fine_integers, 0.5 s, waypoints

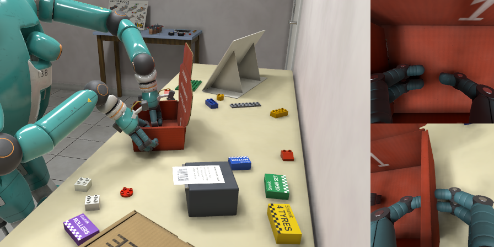R 484 -142 26, 67 12 -73, 2 -99 -13, 12, tips 0 -17 130, 12 11 129, -12 13 129. L 491 19 1, 17 0 -98, -1 -100 0, 22, tips 0 19 127, 12 -20 130, -12 -20 127. Base. Camera 505 -1074 498, 7 91 -40, 100 -7 1
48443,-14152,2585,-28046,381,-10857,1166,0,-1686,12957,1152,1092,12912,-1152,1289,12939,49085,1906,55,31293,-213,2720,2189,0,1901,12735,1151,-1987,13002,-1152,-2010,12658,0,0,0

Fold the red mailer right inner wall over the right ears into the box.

48552,-14237,2444,-29442,-385,-11410,0,0,-551,12216,1152,333,12506,-1152,602,12645,48839,1312,7230,31201,179,2840,4438,0,3101,13035,1151,-2987,13102,-1152,-3256,13086,-1,8,4
